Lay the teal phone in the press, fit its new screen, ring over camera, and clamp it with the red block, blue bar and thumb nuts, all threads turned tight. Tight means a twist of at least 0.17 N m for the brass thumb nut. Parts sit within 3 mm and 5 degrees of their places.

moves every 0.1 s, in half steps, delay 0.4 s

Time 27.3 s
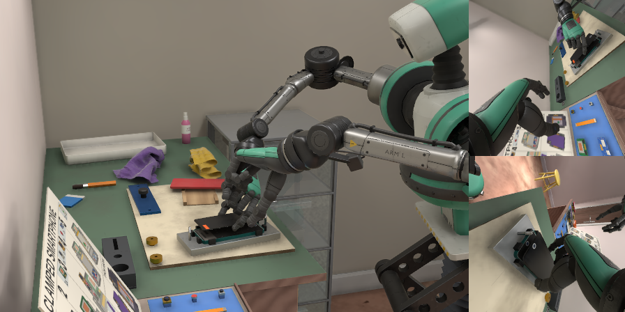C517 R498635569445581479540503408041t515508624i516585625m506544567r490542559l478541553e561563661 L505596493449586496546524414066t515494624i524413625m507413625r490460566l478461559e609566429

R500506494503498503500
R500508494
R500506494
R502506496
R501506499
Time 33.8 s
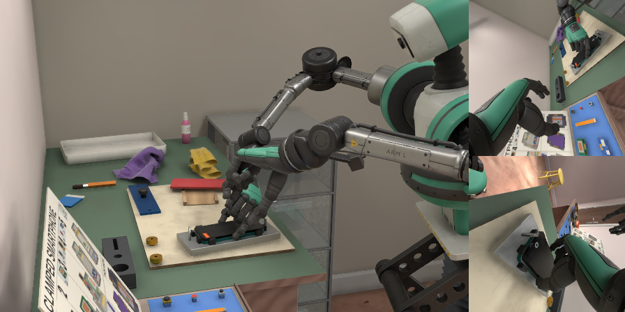C517 R498639567443580480540506409040t513511624i513588625m506544567r490542559l478541553e559564659 L505596493449586496546524414066t515494624i524413625m507413625r490460566l478461559e609566429

hold
hold
R497506506497500503500
R497508506493500504500
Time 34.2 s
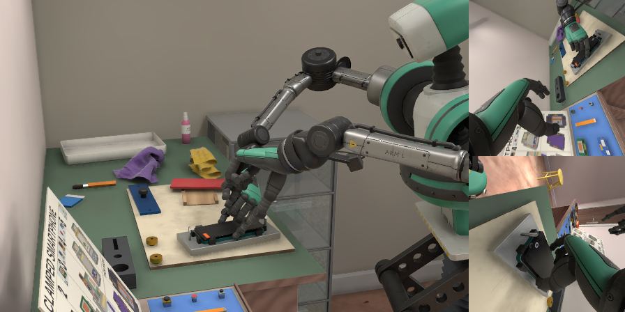C517 R498639567444580480541506409040t513511624i514588625m506544567r490542559l478541553e559564659 L505596493449586496546524414066t515494624i524413625m507413625r490460566l478461559e609566429

R500510506490498504500e505512509
R498510504490498504500e503504503
Re501502501
Rt504505500
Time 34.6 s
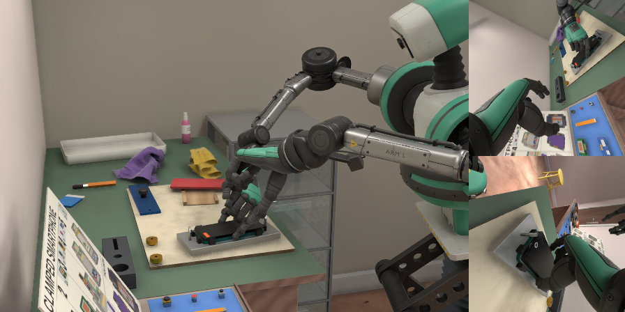C517 R498639567443579479541505409040t513511624i514588625m506544567r490542559l478541553e560566660 L505596493449586496546524414066t515494624i524413625m507413625r490460566l478461559e609566429

hold
hold
R497510503t504504500
Rt504501500i501494500m500500501r500500502l500499501
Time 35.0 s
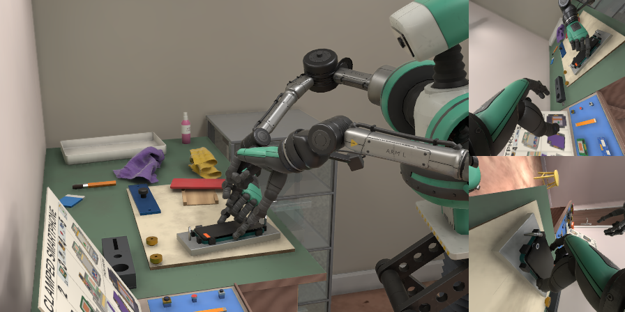C517 R498639567441577475541502409041t511510624i514588625m506544567r490542559l478541553e560565661 L505596493449586496546524414066t515494624i524413625m507413625r490460566l478461559e609566429

R497510503t504495501i501500501m500500505r500498503l501499504
R497510503t504491500i501505500m500500506r500499507l500500504
R498510504t503492500i501505500m500500506
Ri502504500l500500502
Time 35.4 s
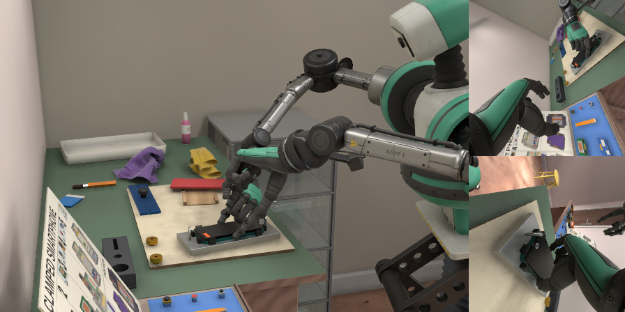C517 R498639567441576475541502409041t511510624i514588625m506544567r490542559l478541553e560565661 L505596493449586496546524414066t515494624i524413625m507413625r490460566l478461559e609566429

R500508500t500498500i502503500
Ri503502500
Rl500499501
Ri504501501
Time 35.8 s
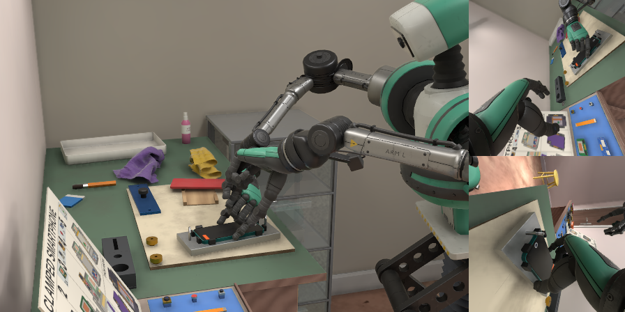C517 R498640568441576474541501409052t515501624i513593625m506544574r490540565l478541558e561567661 L505596493449586496546524414066t515494624i524413625m507413625r490460566l478461559e609566429

R501502499503500500500t500496500i505505501
R501496499i505506501
R501484499i505505500
R500468497
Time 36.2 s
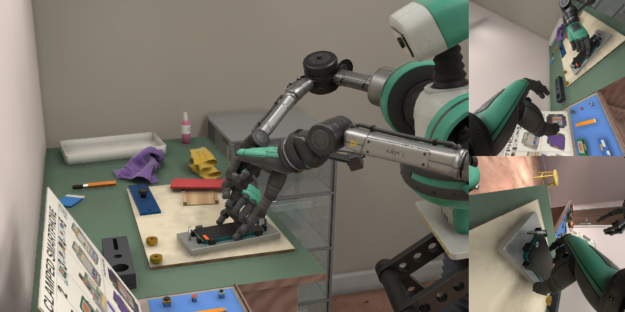C517 R498640568441576474541501409054t515500624i513594625m506544574r490541566l478540559e561567661 L505596493449586496546524414066t515494624i524413625m507413625r490460566l478461559e609566429

R500450500i500500499
R500438506i497498500
R497434514
R495436524
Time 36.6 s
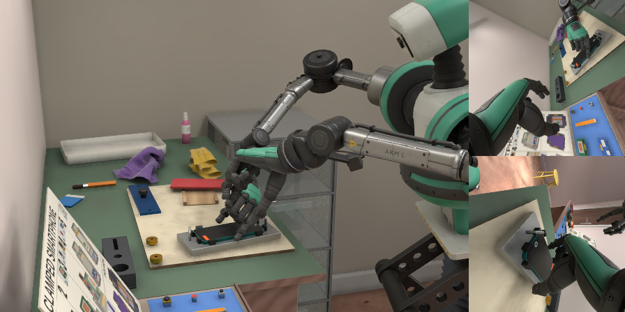C517 R498638568441577475541501409060t515496624i518599626m506544574r490541566l478539559e561564661 L504596493449586496546524414066t515494624i524413625m507413625r490460566l478461559e609566429

R494446534
R493458539
R494474534
R495488518
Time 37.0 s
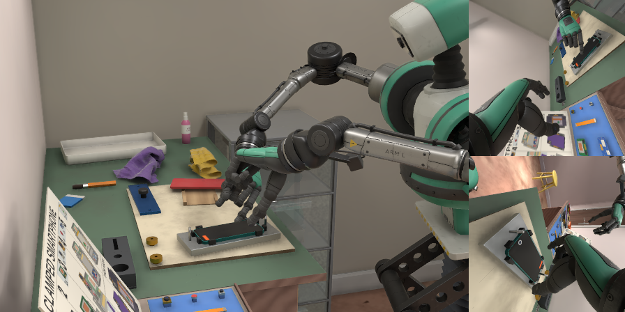C517 R497626569441577475541502409060t515496624i516598626m506544574r490541566l478539559e565559664 L505596493449586496546524414066t515494624i524413625m507413625r490460566l478461559e609566429

hold
hold
R501500499
hold
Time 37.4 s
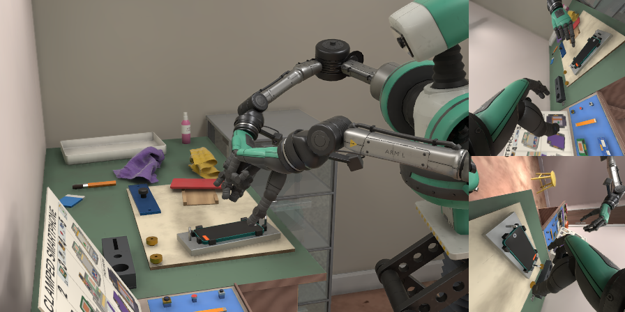C517 R497619576441577475541502409059t515496624i515598626m506544574r490541566l478539559e569559667 L505596493449586496546524414066t515494624i524413625m507413625r490460566l478461559e609566429

R500498506
R494496517501502501500
R487492532504506502500e515486507
R481486549507510504500e518480507
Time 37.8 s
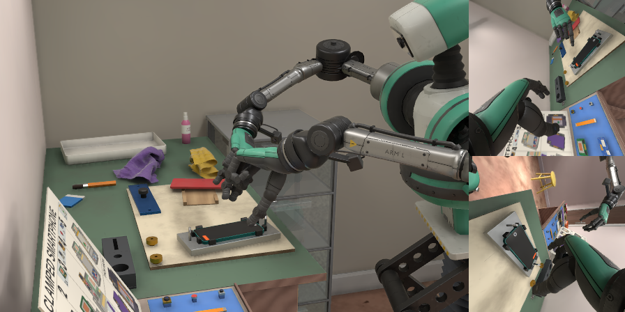C517 R496618576441577475541502409059t515496624i515598626m506544574r490541566l478539559e569559667 L505596493449586496546524414066t515494624i524413625m507413625r490460566l478461559e609566429

R476482567508512506500e528482515
R471474586510514507500e536484521
R474474603513518507500e541488522
R473466617513520507500e550482524
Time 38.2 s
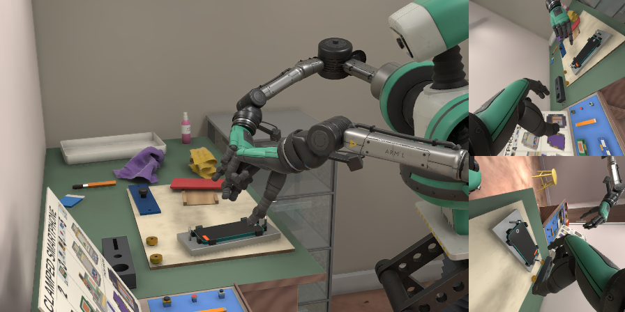C517 R494617583439577479538505408059t515496624i515598626m506544574r490541566l478539559e571557669 L505597493449586496546524414066t515494624i524413625m507413625r490460566l478461559e609566429

R477462627511522506500e555488525
R483460635510524507500e563494528
R491462641508528506500e562502527
R500462644507528504500e564510527
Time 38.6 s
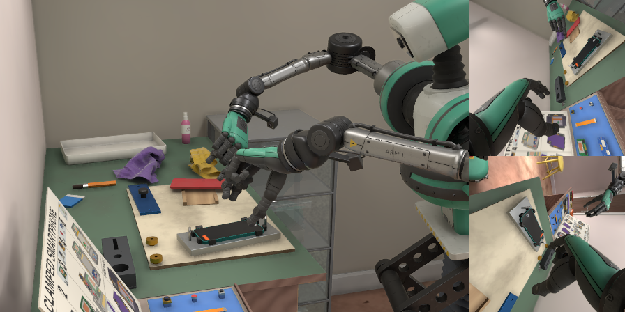C517 R489612600434575490528512405059t515496624i515598626m506544574r490541566l478539559e577555672 L505596493449586496546524414066t515494624i524413625m507413625r490460566l478461559e609566429

R510468640504528504500e563520525
R517476633501526501500e560526523
R521486621497524500500e555536520
R523496608494522500500e546546517
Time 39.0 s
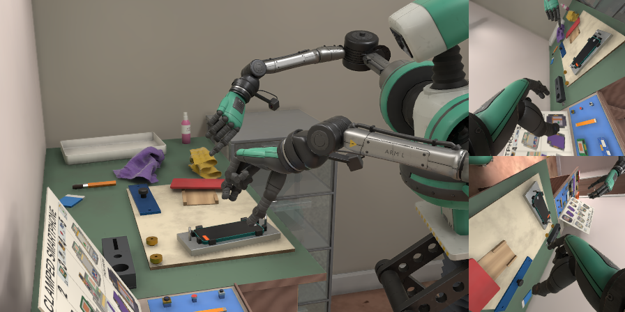C517 R486603632430571508509519402059t515496624i515598626m506544574r490541566l478539559e593555679 L505596493449586496546524414066t515494624i524413625m507413625r490460566l478461559e609566429

R523508591492520497500e539558515
R521516571490516496500e527560508
R517524550489512494500
R511528531487508495500e507560502
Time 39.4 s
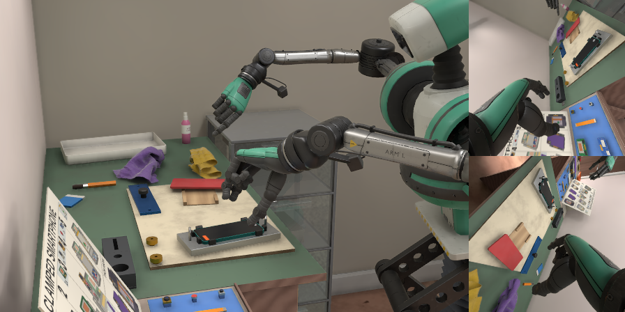C517 R490600657432571518492517402059t515496624i515598626m506544574r490541566l478539559e605563684 L505596493449586496546524414066t515494624i524413625m507413625r490460566l478461559e609566429

R503530511487502495500e494562500 Le499504499
R496530496489498494500e482562495
R488524479490494496500e473552492
R485528470492492494500e468552489
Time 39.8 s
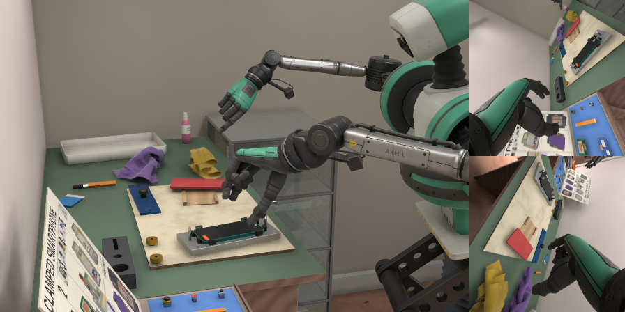C517 R494604669435574518484509402059t515496624i515598626m506544574r490541566l478539559e609575685 L505596493449586496546524414066t515494624i524413625m507413625r490460566l478461559e609566429

R481516466493492496500e468538489
R481512460494490497500e466534488
R483508459497490497500e466524488
R482502461497490497500e466518488
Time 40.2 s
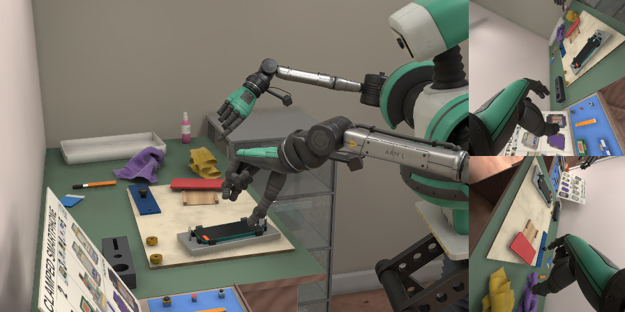C517 R493610666438578510487502401059t515496624i515598626m506544574r490541566l478539559e604586684 L505596493449586496546524414066t515494624i524413625m507413625r490460566l478461559e609566429

R485502467499492499500e471512489
R488502473499492499500e478510491
R492498480
R496498487500496500500
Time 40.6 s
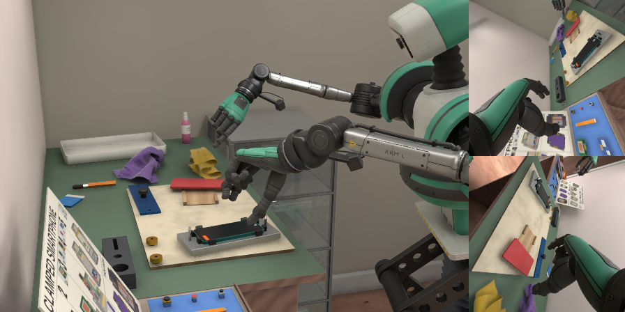C517 R489612658439579504494500400059t515496624i515598626m506544574r490541566l478539559e597592681 L505596493449586496546524414066t515494624i524413625m507413625r490460566l478461559e609566429

R499500493
hold
hold
R496506501t500502500
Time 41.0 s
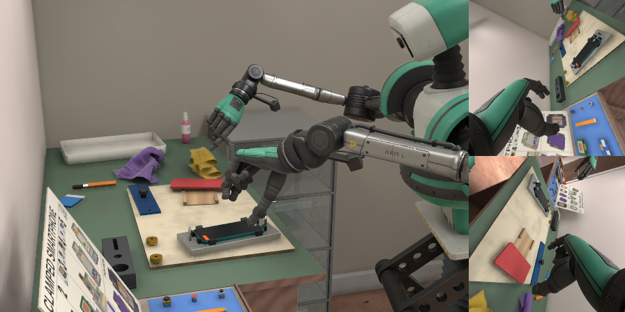C517 R487613654440580501497499400059t515496624i515598626m506544574r490541566l478539559e594593680 L505596493449586496546524414066t515494624i524413625m507413625r490460566l478461559e609566429

R490516501t500503500i500499500
R483534500t500507501i500494501m500500498r500500498l501500499
R475550499t500501500i500499500m500500499r500499500l501500500
R470564501t500505501i500497501r500500499
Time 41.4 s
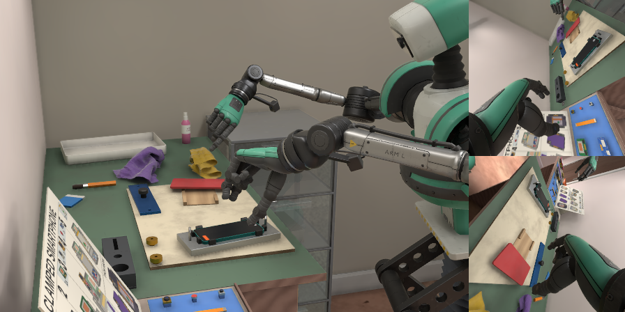C517 R487613653440580501498499400059t515496624i515598626m506544574r490541566l478539559e593594680 L505596493449586496546524414066t515494624i524413625m507413625r490460566l478461559e609566429

R469568499501502499500t500498500i500501499m500500501r500500501l500500501
R470560498t500502500i500499500
R473548498t500504500i500497500m500500498r500500498l500500498
R480534500t500498500i500501500m500500501r499500500l500499500
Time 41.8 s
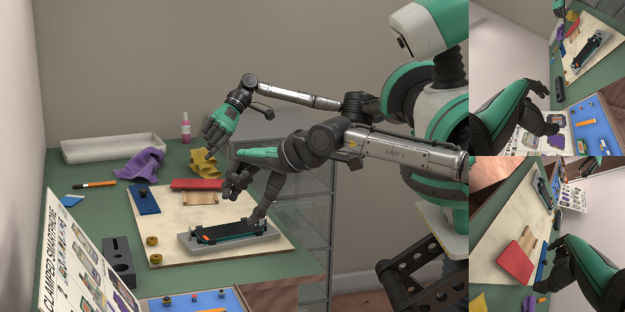C517 R482623653440580500498499400053t515501625i515595626m506544573r490540565l479539559e589598677 L505596493449586496546524414066t515494624i524413625m507413625r490460566l478461559e609566429

R486522500m500500501r500500501l500500501
Rl500500501
R497502500
hold
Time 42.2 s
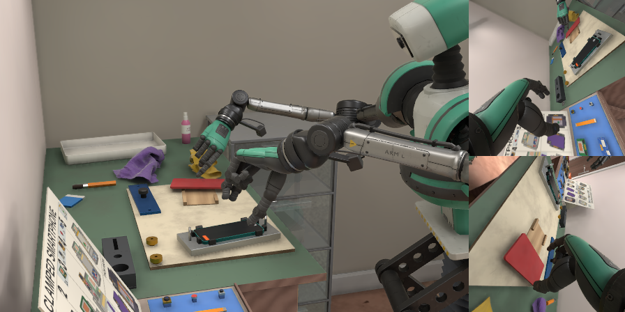C517 R477633653440580501497500400050t515503625i515593626m506544573r490540565l479539558e585603673 L505596493449586496546524414066t515494624i524413625m507413625r490460566l478461559e609566429

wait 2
R503510500
R504522499499500501500
R503530497
R501530499
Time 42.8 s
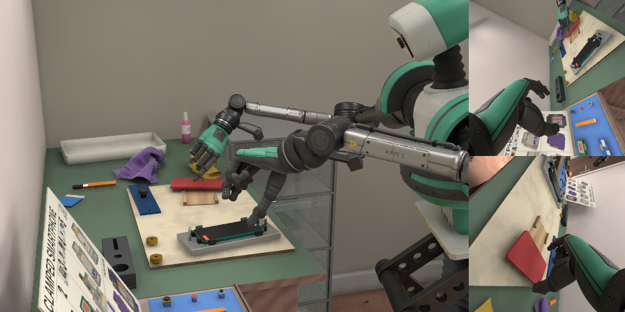C517 R475635653440580501497500400055t515499625i515595626m506544574r490540566l479539560e584604672 L505596493449586496546524414066t515494624i524413625m507413625r490460566l478461559e609566429

R500524500e504502502
R501518501
R501508501
hold
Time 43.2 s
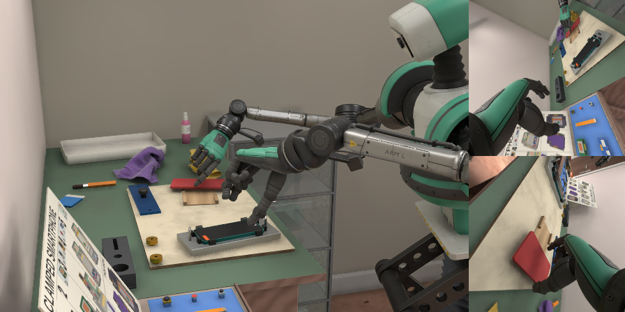C517 R476639653440580501497499400055t515499625i515595626m506544574r490540566l479539560e585605672 L505596493449586496546524414066t515494624i524413625m507413625r490460566l478461559e609566429

hold
Rt500504500i500496500
Rt500509500i500491500
Rt500510499i500490499
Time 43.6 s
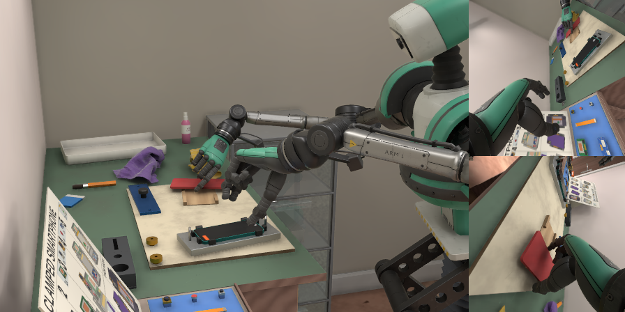C517 R476642653440580501497499400055t515499625i515595626m506544574r490540566l479539560e585605672 L505596493449586496546524414066t515494624i524413625m507413625r490460566l478461559e609566429

Rt500505500i500496500
Rt500501500i500499500m500500499r500500499
Rt500505501i500494501m500500497r500500497l500500498
Rt500509500i500490500l501500497
Rm500500497r500500497
Rt500511500i501490500m500500497r500500497l501501497
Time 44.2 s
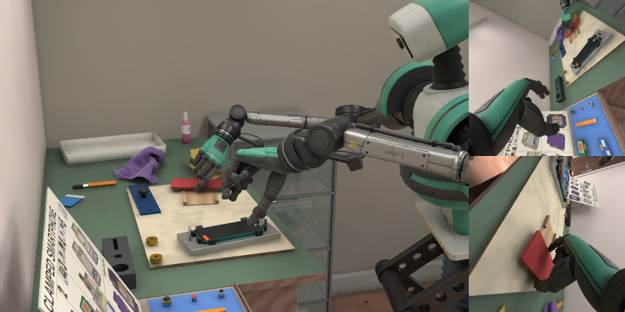C517 R476642653440580501497499400046t515505625i515588626m506544574r490540566l479539559e585605672 L505596493449586496546524414066t515494624i524413625m507413625r490460566l478461559e609566429

Rt500512500i501489500m500500497
Rm500500497r500500497l500500498
Rm500500497r500500497l500500498
hold
R500498500m500500497r499501497l500501498
R500488497
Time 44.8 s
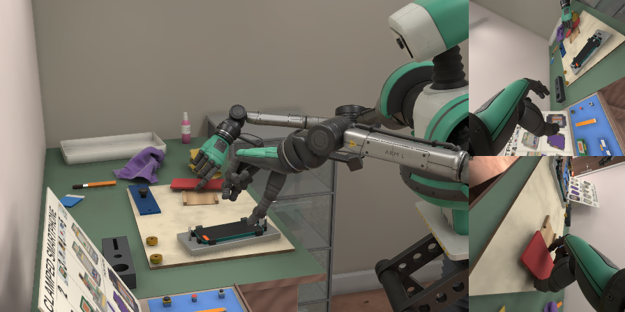C517 R476642653440580501497499400044t515506625i515587626m506544568r491540561l479540555e585605672 L505596493449586496546524414066t515494624i524413625m507413625r490460566l478461559e609566429

R503476492
R506462480500496500500m500501498r500501499l500501499
R511458465500494500500
R515464447500492500500
R520478431500490500500r500501499
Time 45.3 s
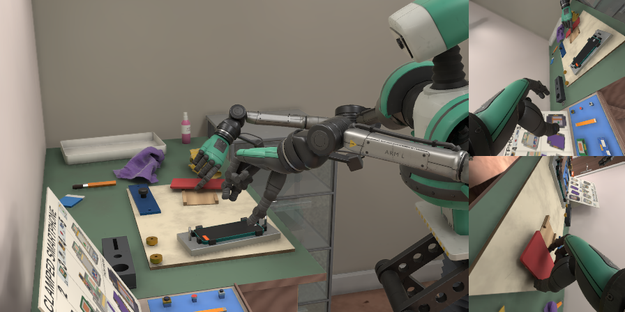C517 R476641653440580501497499400044t515506625i515587626m506544565r490541557l479541552e585605673 L505596493449586496546524414066t515494624i524413625m507413625r490460566l478461559e609566429

R522492418500488500500
R523498411500486500500
R526500409499486501500
R526500409499486501500
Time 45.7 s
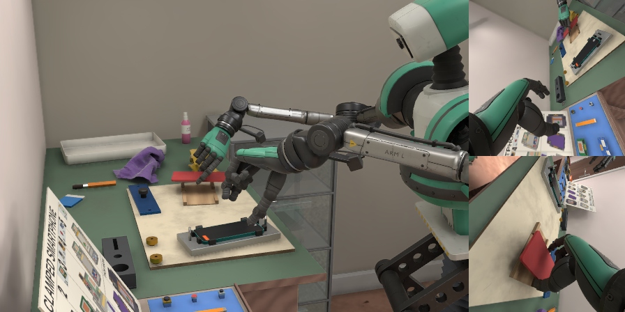C517 R478634644440580499502499400045t515506625i515587626m506545563r490542557l478542551e586604673 L505596493449586496546524414066t515494624i524413625m507413625r490460566l478461559e609566429

R526498409499486501500e492508491
R525498407500486500500e486508488
R525498410500486500500e483510485
R525500410499486499500e479514481
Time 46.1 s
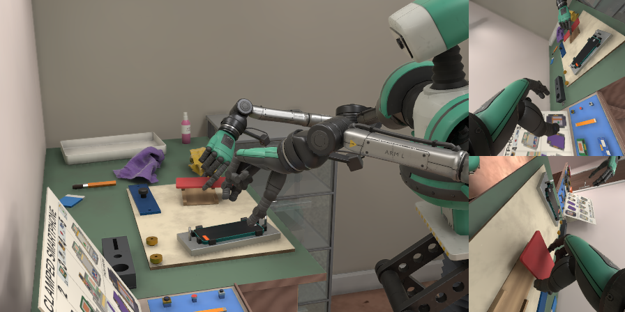C517 R483634626440580493511500401045t515506625i515587626m506545563r490542556l478542551e586606672 L505596493449586496546524414066t515494624i524413625m507413625r490460566l478461559e609566429

R526498409497486500500
R525498407499486501500
R526498409500486500500
R525498410500486500500
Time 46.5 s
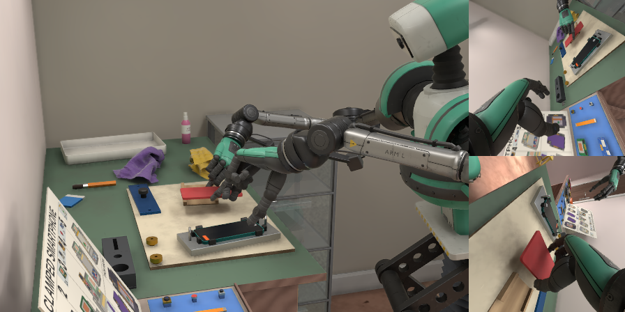C517 R488634607441580488520500402045t515506625i515587626m506545563r490542556l478542551e582608669 L505596493449586496546524414066t515494624i524413625m507413625r490460566l478461559e609566429

R525498410500486500500
R523500414500486500500
R521500427499488501500
R518502441499490501500
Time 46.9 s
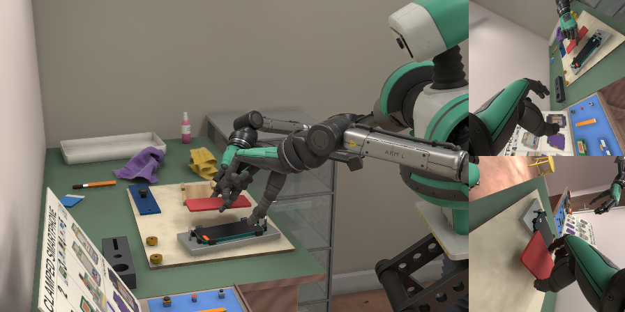C517 R493634589442580482529500404045t515506625i515587626m506545563r490542556l478542551e577612664 L505596493449586496546524414066t515494624i524413625m507413625r490460566l478461559e609566429

R514508459
R506512475500496500500
R503510489
hold
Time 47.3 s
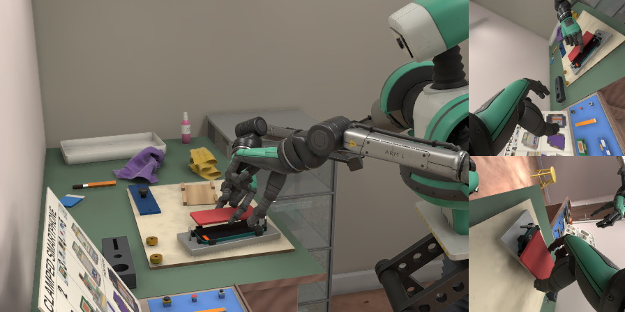C517 R497634572444579477538500407045t515506625i515587626m506545563r490542556l478542551e572615657 L505596493449586496546524414066t515494624i524413625m507413625r490460566l478461559e609566429

hold
hold
R499500501
R499504501500500497500
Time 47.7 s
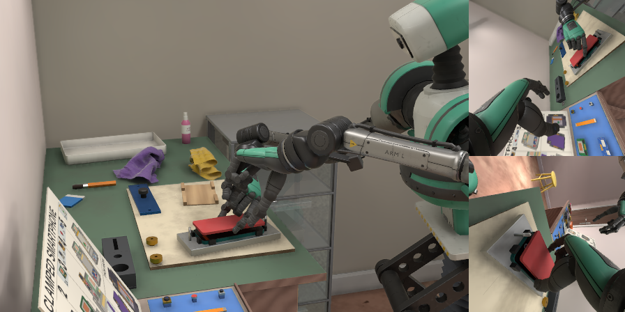C517 R498636567444579475540500408045t515506625i515587626m506545563r490542556l478542551e571616655 L505596493449586496546524414066t515494624i524413625m507413625r490460566l478461559e609566429

R499506501502500496500
R501506501
R501506501
R501508501
R500508500
